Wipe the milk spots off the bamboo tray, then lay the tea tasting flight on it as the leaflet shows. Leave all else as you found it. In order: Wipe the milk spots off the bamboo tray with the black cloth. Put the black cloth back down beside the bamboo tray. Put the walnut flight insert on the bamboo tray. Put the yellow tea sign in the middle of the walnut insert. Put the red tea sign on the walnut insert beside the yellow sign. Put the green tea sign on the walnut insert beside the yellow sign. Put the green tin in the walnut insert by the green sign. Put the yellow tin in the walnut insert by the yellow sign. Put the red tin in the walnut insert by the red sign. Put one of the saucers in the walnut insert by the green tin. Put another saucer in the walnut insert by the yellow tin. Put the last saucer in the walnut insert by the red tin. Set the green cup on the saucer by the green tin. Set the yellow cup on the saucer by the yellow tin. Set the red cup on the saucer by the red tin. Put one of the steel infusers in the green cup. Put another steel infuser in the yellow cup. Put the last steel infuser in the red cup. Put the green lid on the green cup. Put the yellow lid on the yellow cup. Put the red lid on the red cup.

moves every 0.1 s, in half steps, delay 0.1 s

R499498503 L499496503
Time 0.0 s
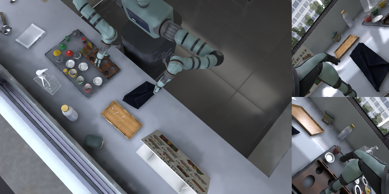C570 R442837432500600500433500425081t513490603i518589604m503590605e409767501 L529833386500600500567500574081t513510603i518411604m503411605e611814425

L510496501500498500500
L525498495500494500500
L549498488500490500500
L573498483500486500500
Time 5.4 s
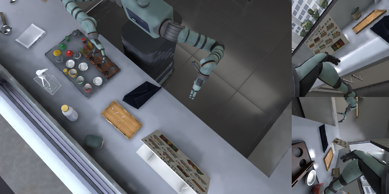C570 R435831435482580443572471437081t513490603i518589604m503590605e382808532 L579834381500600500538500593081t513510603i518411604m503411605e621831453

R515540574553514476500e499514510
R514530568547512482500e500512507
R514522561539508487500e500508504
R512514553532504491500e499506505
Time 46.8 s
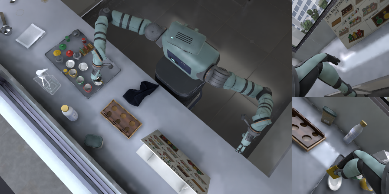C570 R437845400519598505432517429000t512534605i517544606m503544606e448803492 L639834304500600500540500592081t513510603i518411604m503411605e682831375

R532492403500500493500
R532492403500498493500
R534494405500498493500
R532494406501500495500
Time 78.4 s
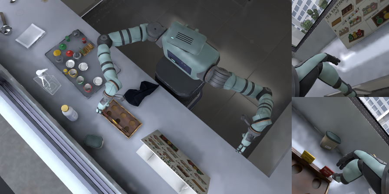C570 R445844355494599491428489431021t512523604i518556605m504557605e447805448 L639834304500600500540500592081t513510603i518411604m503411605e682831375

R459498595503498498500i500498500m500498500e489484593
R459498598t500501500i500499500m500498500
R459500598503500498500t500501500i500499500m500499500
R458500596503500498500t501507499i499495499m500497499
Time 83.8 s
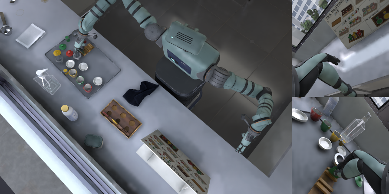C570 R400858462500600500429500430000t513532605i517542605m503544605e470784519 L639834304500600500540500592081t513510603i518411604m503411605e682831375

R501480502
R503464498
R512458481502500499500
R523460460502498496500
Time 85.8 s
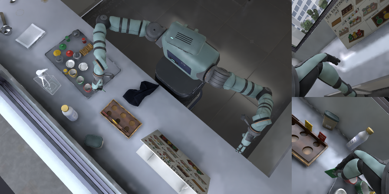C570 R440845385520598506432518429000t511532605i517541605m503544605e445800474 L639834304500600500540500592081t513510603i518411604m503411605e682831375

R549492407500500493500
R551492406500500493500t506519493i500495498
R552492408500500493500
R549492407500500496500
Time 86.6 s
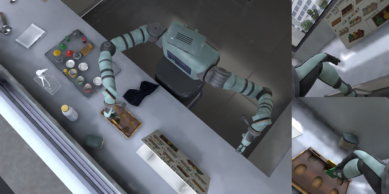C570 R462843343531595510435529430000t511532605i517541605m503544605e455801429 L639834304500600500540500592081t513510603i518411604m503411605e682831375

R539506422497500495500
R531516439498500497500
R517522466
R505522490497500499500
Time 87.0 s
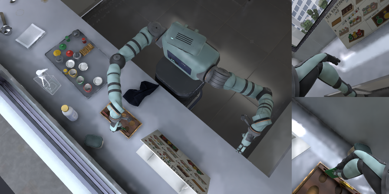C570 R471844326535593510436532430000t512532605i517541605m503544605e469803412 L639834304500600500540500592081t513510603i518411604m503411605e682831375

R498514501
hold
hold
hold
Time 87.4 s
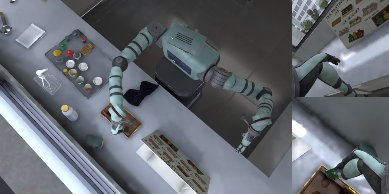C570 R473847323536593510436532430000t512532605i517542605m503544605e471805410 L639834304500600500540500592081t513510603i518411604m503411605e682831375

hold
Rt506518493m501495497
hold
hold
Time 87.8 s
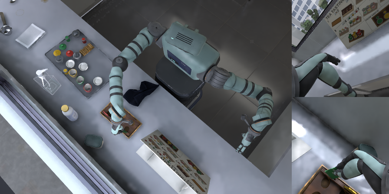C570 R473847323536593510436532430000t512532605i517542605m503544605e471805410 L639834304500600500540500592081t513510603i518411604m503411605e682831375

hold
hold
hold
R497502502505504501500
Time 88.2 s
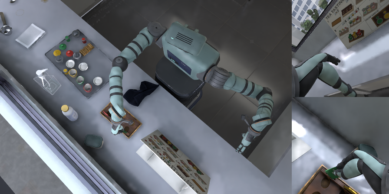C570 R473847323536593510436532430000t513532605i517542605m504543604e471805410 L639834304500600500540500592081t513510603i518411604m503411605e682831375

R493504500512510504500
R494506501515510505500
R495506503509506504500
R498506504
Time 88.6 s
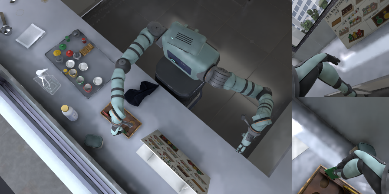C570 R472848322535593513433535434000t513532605i517542605m504543604e476804406 L639834304500600500540500592081t513510603i518411604m503411605e682831375

R496510505
R493510504t503518493i500491497
R495510503
R497508502
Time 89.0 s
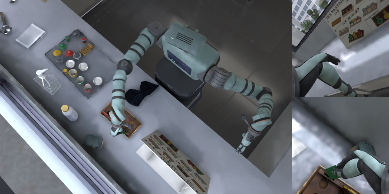C570 R471849322534593515431535437000t515533604i517544606m504543604e478804405 L639834304500600500540500592081t513510603i518411604m503411605e682831375

R495506503499500503500t500516493i499488495
R496504505494500506500
R500504512488500512500
R504502519483500515500
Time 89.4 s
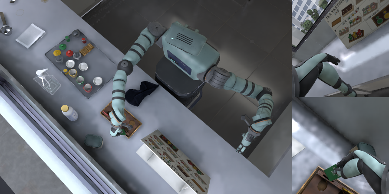C570 R470850321533593515431534436000t516535604i520545606m504543604e477805405 L639834304500600500540500592081t513510603i518411604m503411605e682831375

R507500519482498516500t498514494i496488495
R509504518484498517500e468492529
R510506517489500516500t497513495i496486494
R512506516489498516500
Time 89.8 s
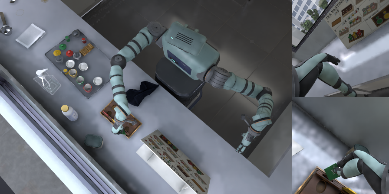C570 R471849323520598502428516433000t518537603i518547607m504543604e468803413 L639834304500600500540500592081t513510603i518411604m503411605e682831375

R511504514490498518500t495511496i499485494m500495498
R510508513495500519500i500486495
R497498502501500495500
Rt493509496
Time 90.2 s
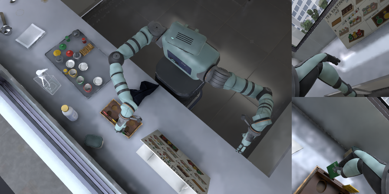C570 R473849325508600495427502432000t518538603i515547606m504542604e466801415 L639834304500600500540500592081t513510603i518411604m503411605e682831375

R494500501
hold
Rt492511495m500497498
hold
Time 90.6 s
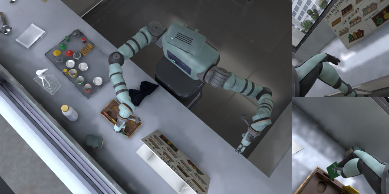C570 R473849324512599496427506432000t518537604i516547607m504541604e466802415 L639834304500600500540500592081t513510603i518411604m503411605e682831375

Rt491511495i501485494
hold
hold
Rt491512495i498488495
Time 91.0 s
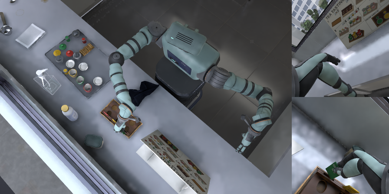C570 R473849324512599496427506432000t517536604i519546606m503543604e466802415 L639834304500600500540500592081t513510603i518411604m503411605e682831375

hold
hold
Ri499486495
hold
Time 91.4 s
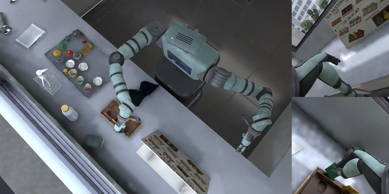C570 R473849324512599496427506432000t516536604i517546606m503544605e466802415 L639834304500600500540500592081t513510603i518411604m503411605e682831375

hold
R498494504501498497500i498488495m501494497
R496488505500494493500
R493490504501488486500
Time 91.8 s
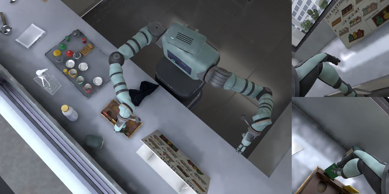C570 R473849324513599496428507431000t516535604i520545606m503544605e466802415 L639834304500600500540500592081t513510603i518411604m503411605e682831375

R491494505502484480500
R491496505503486482500
R493496504502490485500
R495498503501492490500
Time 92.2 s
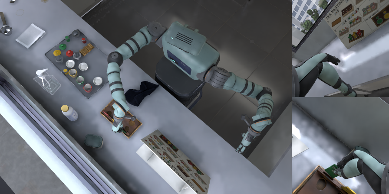C570 R472848325524597500435516425000t513534605i519544606m503545605e464804417 L639834304500600500540500592081t513510603i518411604m503411605e682831375

R498498504501496495500
hold
hold
hold
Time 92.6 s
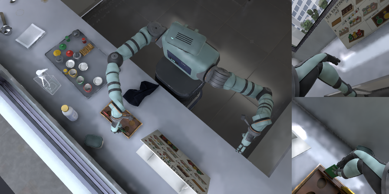C570 R471848325530595502440521423000t513534605i519544606m503545605e464805417 L639834304500600500540500592081t513510603i518411604m503411605e682831375

hold
hold
R499496505
hold
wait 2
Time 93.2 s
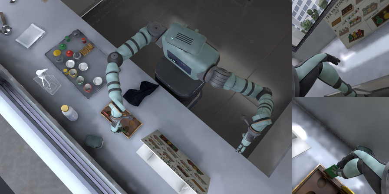C570 R471848325530595502440521423000t513534605i519544606m503545605e464805417 L639834304500600500540500592081t513510603i518411604m503411605e682831375

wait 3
R501496502503502498500
R501496497510506497500
R502498496516510495500
R501498497517512494500
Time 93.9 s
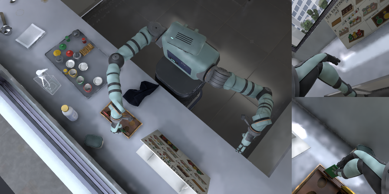C570 R471848325532595505439525425000t513534605i519544606m503545605e466805415 L639834304500600500540500592081t513510603i518411604m503411605e682831375

R501498497512510497500
R500500500506506499500
R499502503
R497504502t497514494m501492496
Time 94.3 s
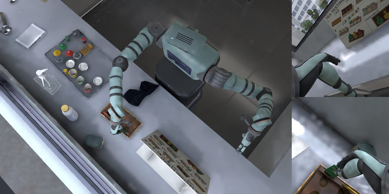C570 R471848324536593512435534432000t512534605i519544606m503545605e471804410 L639834304500600500540500592081t513510603i518411604m503411605e682831375

R497504502
R496502500
R496502500498500501500
R497500499497500502500
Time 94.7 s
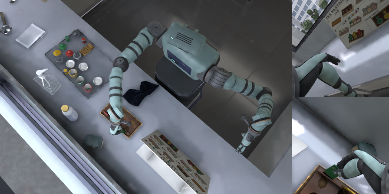C570 R470850323535593512435534432000t512534604i519544606m505545605e472805409 L639834304500600500540500592081t513510603i518411604m503411605e682831375

R498498504492500507500
R502496511485500514500
R505496516483500518500
R508496516484500517500
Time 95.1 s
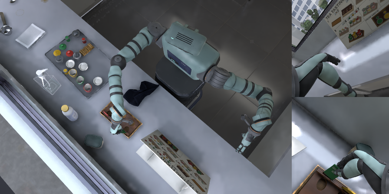C570 R470850324528596504432523430000t512534604i519544606m505545605e468805412 L639834304500600500540500592081t513510603i518411604m503411605e682831375

R509498515486500515500
R510498513486498515500t498514495
R512500512489498516500
R513502511491498520500
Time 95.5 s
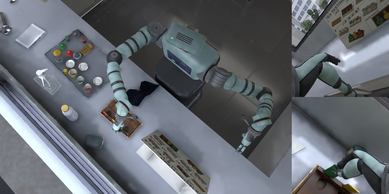C570 R471850325518598495431509428000t512534604i519544606m505545605e463803418 L639834304500600500540500592081t513510603i518411604m503411605e682831375

R511502507495500519500
R511502503503500517500
R510502501506500517500t499515494
R509504499507500515500e519490481
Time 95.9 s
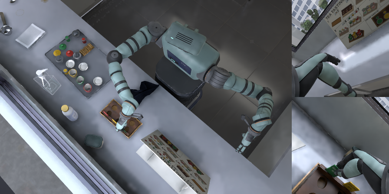C570 R474851326504600492431497428000t512533605i519544606m505545605e463802418 L639834304500600500540500592081t513510603i518411604m503411605e682831375

R509506499509498511500
R504502500506500506500
hold
hold
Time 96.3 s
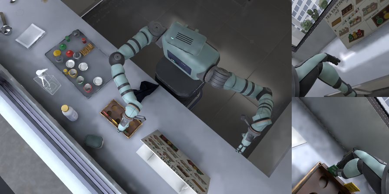C570 R475852326495600497432495427000t513534605i519544606m505545605e467801415 L639834304500600500540500592081t513510603i518411604m503411605e682831375

Rt500513495i498491496
Rt500506498i499496498m500497498
Rt500499500i501500500m500501500
Ri501501500
Rt500499500i501502500m500502500
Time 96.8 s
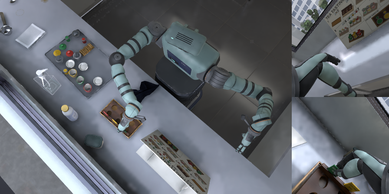C570 R475853326495600497431495427000t513532605i519545606m505545605e467801415 L639834304500600500540500592081t513510603i518411604m503411605e682831375

Rt500498500i500502500m500502500
Rt500496500i500504500m500504500
hold
Rt500498500i499503500m500502500
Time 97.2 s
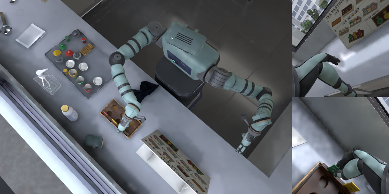C570 R475853326495600497431495427006t513529605i519547606m505548605e467801415 L639834304500600500540500592081t513510603i518411604m503411605e682831375

Rm499501500
Rt500501500m499500500
Rt500495500i500506500m499505500
R502494503t500494500i500507500m500507500
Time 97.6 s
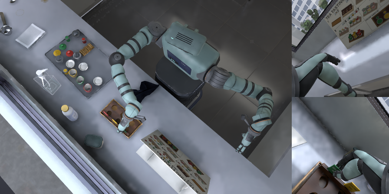C570 R475853326495600497431495427009t513528605i518550606m504550605e467801415 L639834304500600500540500592081t513510603i518411604m503411605e682831375

R502486503m500506500
R499474503
R499464503
R499460505t500501500i500499500m500499500
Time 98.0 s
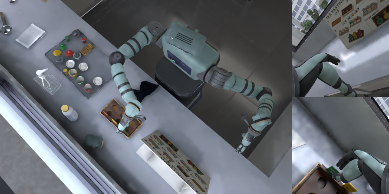C570 R475849326495600497431495427021t513523605i518556606m504556605e467799415 L639834304500600500540500592081t513510603i518411604m503411605e682831375

R489468521500502500500t500495500i500504500m500505500
R477478542500504500500t500490500i500510500m500510500
R459486567500508500500
R449494585500510500500
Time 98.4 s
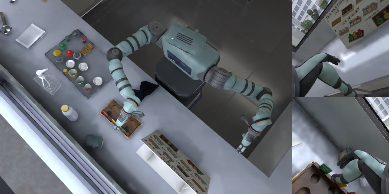C570 R471844332495600497430494429033t513517605i518562606m504562605e464796419 L639834304500600500540500592081t513510603i518411604m503411605e682831375

R444500593502510499500
R443502595502512499500
R443500595502512499500
R443500595502512499500
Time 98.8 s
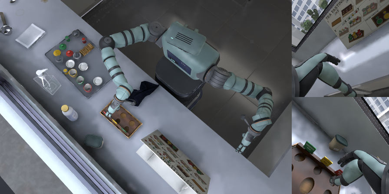C570 R459844351495600497424494435041t513513605i518566606m504566605e453794436 L639834304500600500540500592081t513510603i518411604m503411605e682831375

R441502596502512496500
R440502595502512496500e481492589
R440500595502512499500e488490589
R443500595502512499500
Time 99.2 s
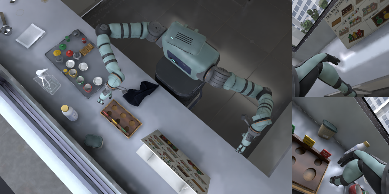C570 R447844371496600498419496441041t513513605i518566606m504566605e447792456 L639834304500600500540500592081t513510603i518411604m503411605e682831375

R443500595502512499500
R442502594502512499500
R442502594502510499500
R442502594502510499500
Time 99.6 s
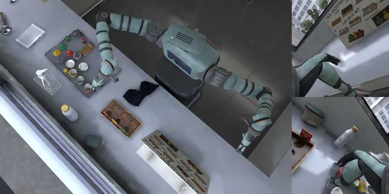C570 R434845392497600498414496449041t513513605i518566606m504566605e447791476 L639834304500600500540500592081t513510603i518411604m503411605e682831375

R444500593502512499500
R444498593500512500500
R444500593500512500500
R445500594502512499500
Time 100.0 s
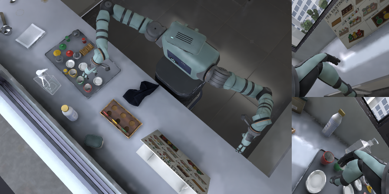C570 R423846409497600498411497455041t513513605i518566606m504566605e451791495 L639834304500600500540500592081t513510603i518411604m503411605e682831375

R444500593502510499500
R444500593500510500500
R444500593500512500500
R444500593502512499500
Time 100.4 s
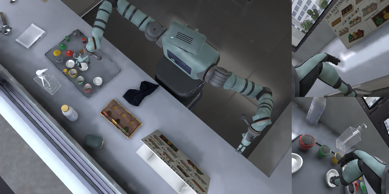C570 R409846432498600499407498463041t513513605i518566606m504566605e459789508 L639834304500600500540500592081t513510603i518411604m503411605e682831375

R444500593502512499500
R444500593500512500500
R445500594500512500500
R447500593500510500500
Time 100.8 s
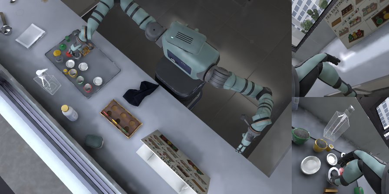C570 R396847452499600499404499472041t513513605i518566606m504566605e465787515 L639834304500600500540500592081t513510603i518411604m503411605e682831375

R446498591500510500500
R444500593500512500500
R444500593500512500500
R446500591503512501500
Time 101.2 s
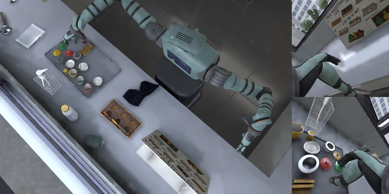C570 R384848472500600499402499480041t513513605i518566606m504566605e467786517 L639834304500600500540500592081t513510603i518411604m503411605e682831375

R450498584503510501500
R458498570500508500500
R468500552500506500500
R480498536501506502500
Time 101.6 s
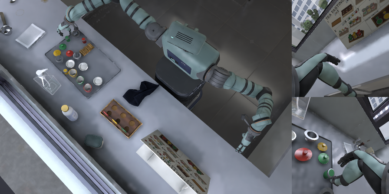C570 R373848489500600499401500486041t513513605i518566606m504566605e465788516 L638833304500600500540500592081t513510603i518411604m503411605e682831375

R493496519
R500496507
hold
hold
hold
